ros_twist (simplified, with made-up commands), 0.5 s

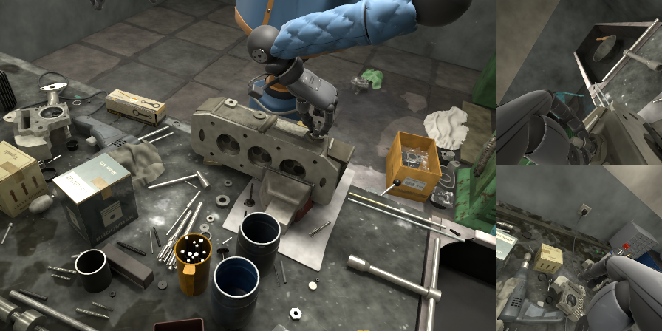R 525 79 366, 0 0 -100, 100 0 0, 96, tips 17 -13 122, 29 106 123, 6 107 125, -18 107 121. L 218 422 180, -31 -4 -95, 61 -77 -17, 2, tips 15 -34 123, 25 -59 125, 6 -45 63, -14 -43 56. Camera 712 892 647, -42 -61 -68, -87 49 9

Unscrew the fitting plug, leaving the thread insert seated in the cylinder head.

right_twist: {linear: {x: 0.000, y: 0.000, z: 0.000}, angular: {x: 0.00, y: 0.00, z: 0.00}}
right_gripper: {position: 0.096}
right_thumb: {thumb_x: 0.000, thumb_y: 0.000, thumb_z: 0.000}
right_index: {index_x: 0.000, index_y: 0.000, index_z: 0.000}
right_middle: {middle_x: 0.000, middle_y: 0.000, middle_z: 0.000}
right_ring: {ring_x: 0.000, ring_y: 0.000, ring_z: 0.000}
left_twist: {linear: {x: 0.007, y: 0.000, z: 0.000}, angular: {x: -0.01, y: -0.01, z: 1.82}}
left_gripper: {position: 0.000}
left_thumb: {thumb_x: 0.001, thumb_y: -0.006, thumb_z: -0.002}
left_index: {index_x: 0.000, index_y: 0.004, index_z: -0.002}
left_middle: {middle_x: 0.000, middle_y: 0.000, middle_z: 0.000}
left_ring: {ring_x: 0.000, ring_y: 0.000, ring_z: 0.000}
